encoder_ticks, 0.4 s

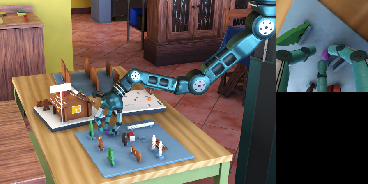R joints 38 39 64 25 -54 149, 603 -340 36, 25 -6 -97, -94 21 -26, 27, tips 0 -22 152, 19 11 153, -19 11 153. Torso joints 602. Base. Camera 1558 826 783, -65 -67 -36, -72 69 2
2480,2496,2778,2335,1433,3747,27,0,-22,152,19,11,153,-19,11,153,602,0,0,2048

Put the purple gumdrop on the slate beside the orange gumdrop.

2478,2498,2755,2341,1453,3737,28,0,-22,152,19,11,152,-19,11,152,602,0,0,2048
